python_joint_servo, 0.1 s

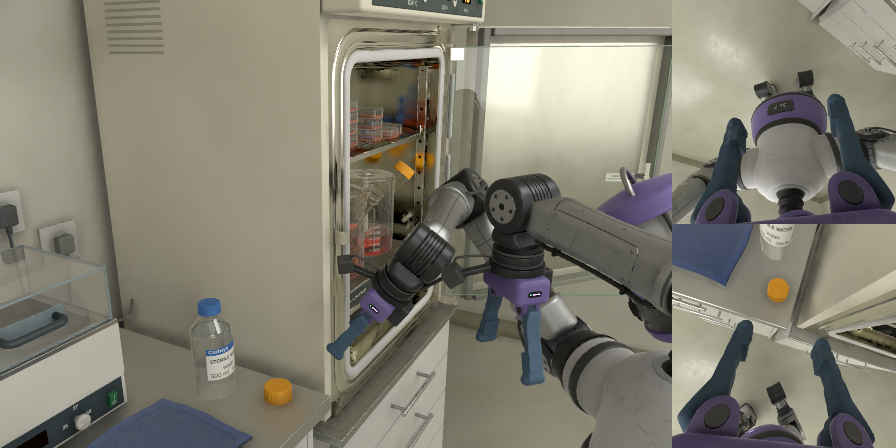R joints -25 144 55 109 -77 92 -85, 462 -273 144, 43 -41 -80, -65 -76 3, 74. L joints 150 2 -98 77 -30 98 -104, 304 -52 208, 0 0 -100, 0 -100 0, 100. Torso joints 42. Camera 710 555 607, -25 -92 -30, -96 27 -1
right.servo_j([-0.436, 2.508, 0.959, 1.908, -1.346, 1.614, -1.476])
right.gripper.move(0.074)
left.servo_j([2.621, 0.029, -1.714, 1.352, -0.526, 1.714, -1.817])
left.gripper.move(0.100)
torso.move(0.042)

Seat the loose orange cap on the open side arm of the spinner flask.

right.servo_j([-0.559, 2.507, 0.990, 1.888, -1.506, 1.626, -1.372])
left.servo_j([2.620, 0.030, -1.714, 1.354, -0.525, 1.713, -1.817])
